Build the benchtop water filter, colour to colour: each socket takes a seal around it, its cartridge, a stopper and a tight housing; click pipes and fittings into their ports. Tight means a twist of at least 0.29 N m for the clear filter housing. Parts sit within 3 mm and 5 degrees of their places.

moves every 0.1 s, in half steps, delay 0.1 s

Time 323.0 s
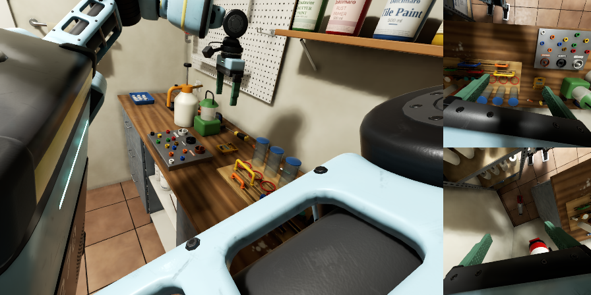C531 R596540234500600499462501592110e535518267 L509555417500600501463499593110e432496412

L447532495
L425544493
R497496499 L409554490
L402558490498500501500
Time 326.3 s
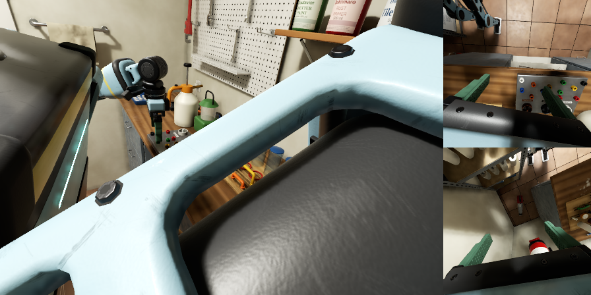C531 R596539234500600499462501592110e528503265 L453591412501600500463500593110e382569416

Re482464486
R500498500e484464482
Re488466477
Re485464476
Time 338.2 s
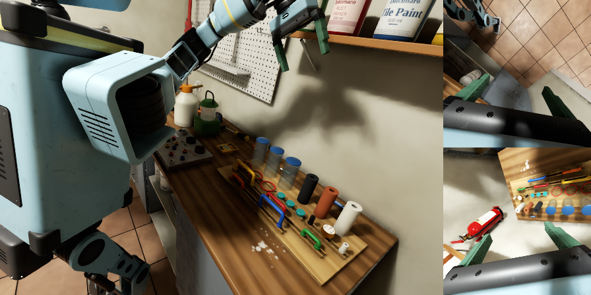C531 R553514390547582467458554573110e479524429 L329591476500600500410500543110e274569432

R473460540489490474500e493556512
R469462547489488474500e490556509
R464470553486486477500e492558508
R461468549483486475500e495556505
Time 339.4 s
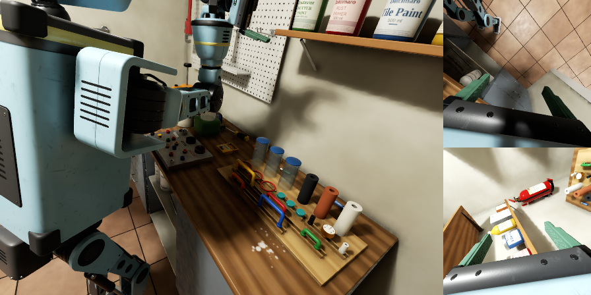C531 R532492403577511437496599513110e498561423 L329591476500600500410500543110e274569432

R455490520432530486500e572548444
R449500527428540492500e572546436
R445512535424554495500e571540430
R435522535429572496500e566534425
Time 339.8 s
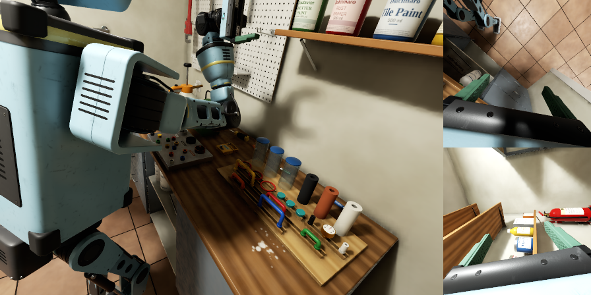C531 R521492409554466423499591459110e514571409 L329591477500600500410500543110e274569432

R427530531444582492500e555524432
R425528523464582487500e539514449
R425528521481576484500e526508464
R428530525491570482500e520502474
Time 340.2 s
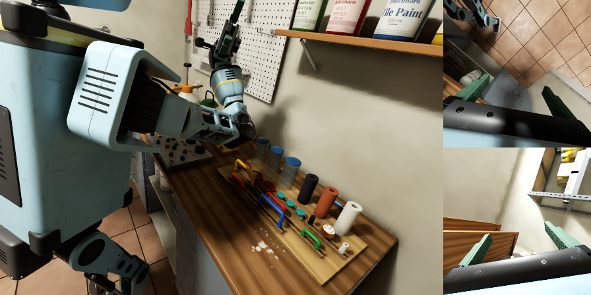C531 R505499415502439421474576441110e523575397 L329591476500600500410500543110e274569432

R432534532495566479500e517502477
R438540541498564478500e513502480
R444548547500562477500e513500480
R448556555501560473500e513500480
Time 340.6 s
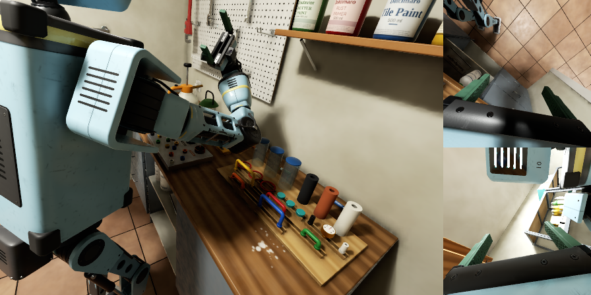C531 R491508424455441433461580455110e526576393 L329591476500600500410500543110e274569432

R451562558502554468500
R454568561499548463500
R454570561494540454500
R449572558488530445500
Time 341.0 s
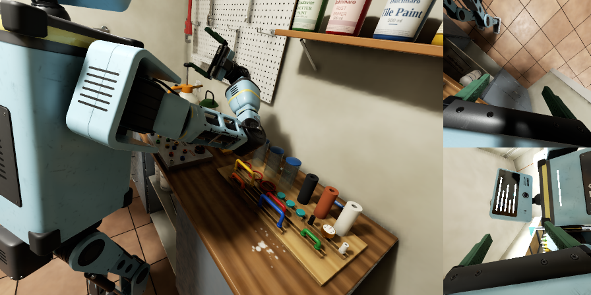C531 R480523437420459456472590468110e529574389 L329591476500600500410500543110e274569432

R446574555480522439500e511472501
R449578552473518435500e508468506
R455582549466518432500
R466584546464520431500
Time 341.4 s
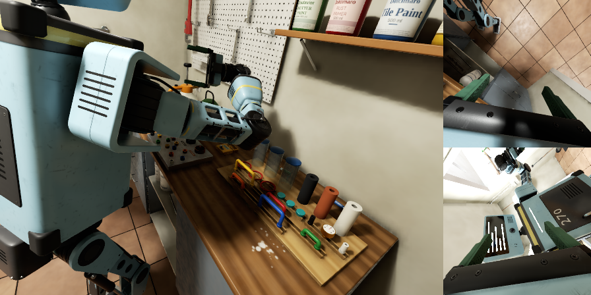C531 R469541449404497474511587451110e532566390 L329591477500600500410500543110e274568432

R482584542466522432500
R496580540469526436500
R510578541472530439500
R526574539477532442500
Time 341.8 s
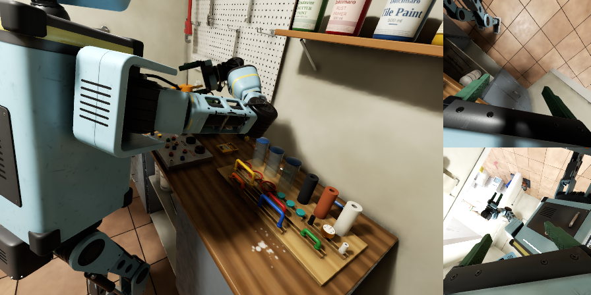C531 R467559458409540487536559428110e534556391 L329591477500600500410500543110e274568432

R538568536480534445500
R546560534483536449500
R554554532488536452500e507458496
R561546530491534455500e507458494
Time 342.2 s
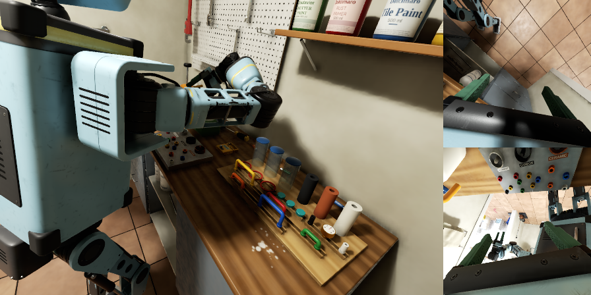C531 R478573465431572502533534412110e535547391 L329591476500600500410500543110e274568432

R565538527493534458500e504462493
R568530524496534460500e504464493
R569522520496534462500e502464493
R568518516495532466500e502468493
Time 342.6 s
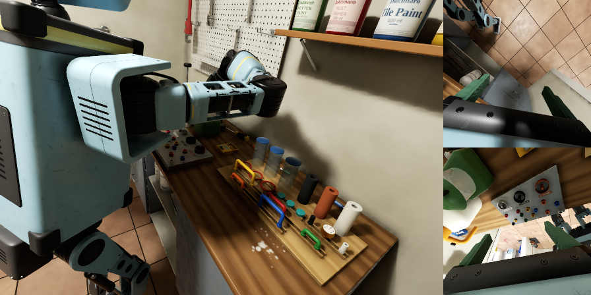C531 R493581471458590513517521404110e536540389 L329591476500600500410500543110e274569432

R565506510496528470500e500466494
R556506502495524472500e500470494
R547496496494518477500e499468494
R538496488493514479500e497470497
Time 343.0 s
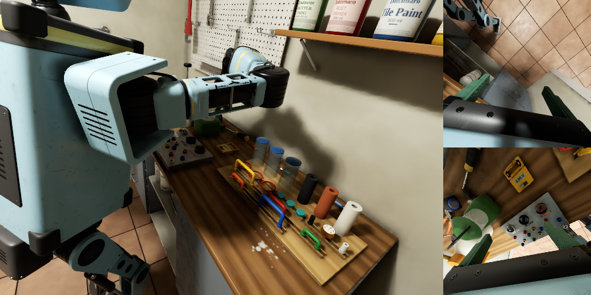C531 R505581472480597515503516401110e536533388 L329591476500600500410500543110e274569432

R531490486492512484500e497472497
R525490483490510486500e496474499
R520492482489510488500e494478501
R516488483489508490500e495478497
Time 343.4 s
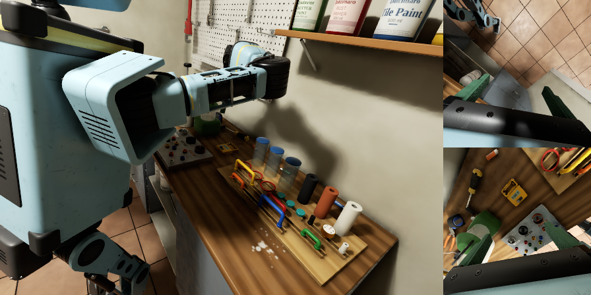C531 R512579468492599509496509401110e535527388 L329591476500600500410500543110e274568432

R514490484490506492500e496480499
R511492485492504494500e496484501
R507490486493504496500e498486499
R505492488493504496500e496488499
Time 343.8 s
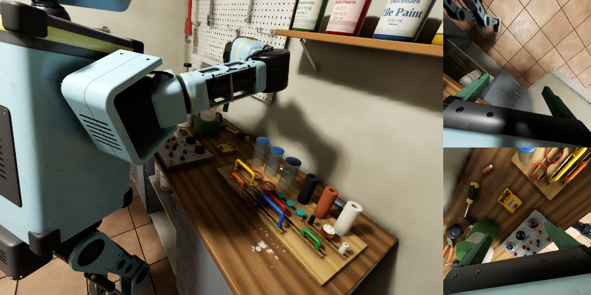C531 R514577465498600503492503400110e534523387 L329591477500600500410500543110e274569432

R506498490e498492500
R505494495497502497500
R503500495
hold
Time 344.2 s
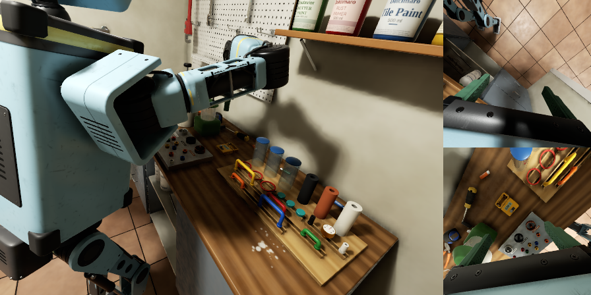C531 R515576463500600500490500400110e534521388 L329591476500600500410500543110e274569432

hold
hold
R509504487500502500500
R522510472500504500470
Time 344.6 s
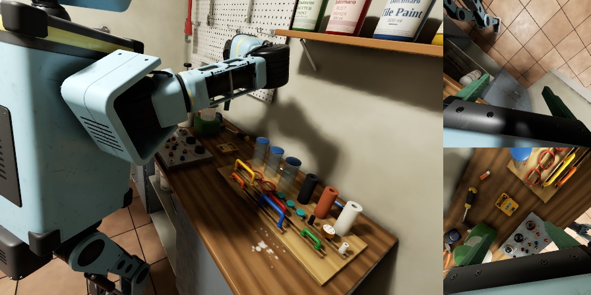C531 R516576462500600500490500401110e535522386 L329591477500600500410500543110e274569432

R539518451500506500500
R554526430500508500500
R564530418500510500500
R568534412498510500500
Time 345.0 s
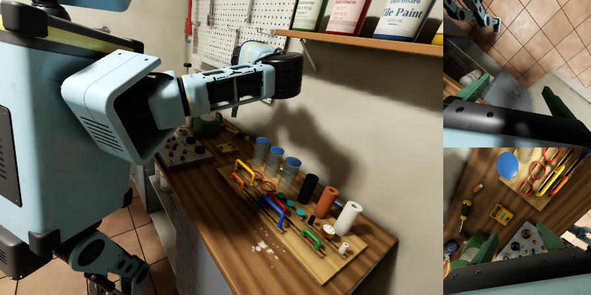C531 R527582448500600501484501401080e541526371 L329591476501600500410500543110e274569432

R570534412498510500500
R570534412500512500500e516524409
R568532410500512500500
R568532410498510500500
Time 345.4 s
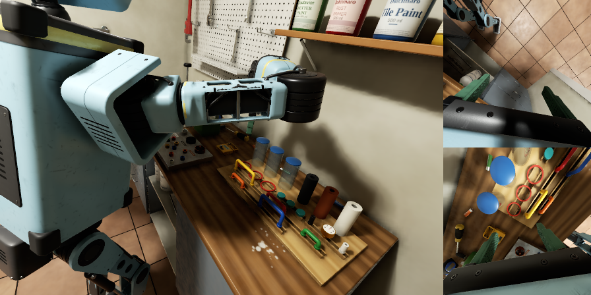C531 R542589428500600500475500403080e545532350 L329590477501600500410500543110e274569432

R570534410498510499500
R568534412500512498500
R561530423500510500500
R552528435500508500500
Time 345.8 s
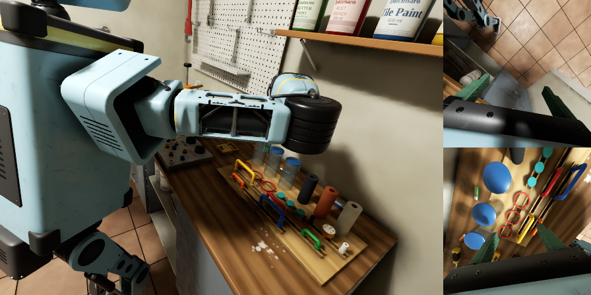C531 R557596409500600500468500405080e544539333 L329591476500600500410500543110e274569432

R536528456500506500500
R520532474
R508534490
R501532498
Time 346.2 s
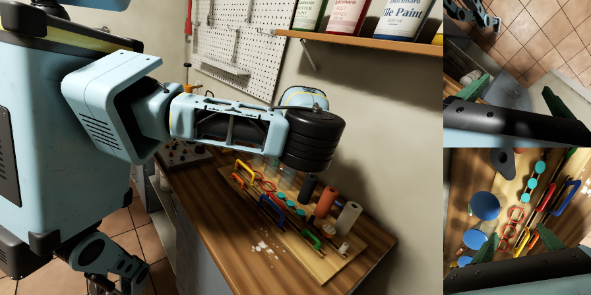C531 R562603402499600500465500406080e543542328 L329591476500600500410500543110e274568432

R500520502
hold
R500500500
hold
R500502500
R500512500
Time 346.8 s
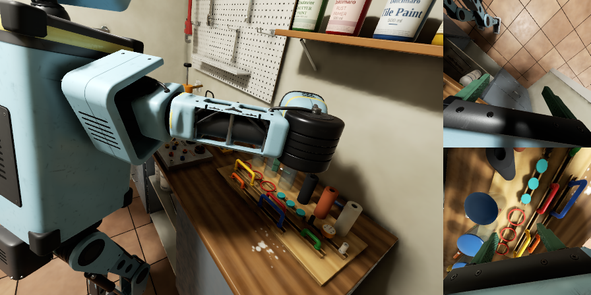C531 R563606402500600500465500406080e543542328 L329591476500600500410500543110e274568432

R499526502
R499544502
R499558502500502498500
R499566502
